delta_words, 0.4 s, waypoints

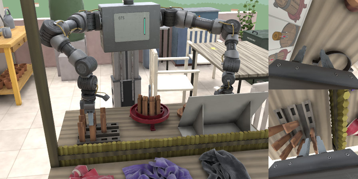R -223 659 1108, 0 100 0, 12 0 -99, 24. L 524 751 1367, 0 100 0, -34 0 94, 48. Base. Camera 802, -1 41 91, 100 2 0

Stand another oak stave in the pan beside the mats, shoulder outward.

R down 11 tipaway 0 open 1 L right 0 B500500500
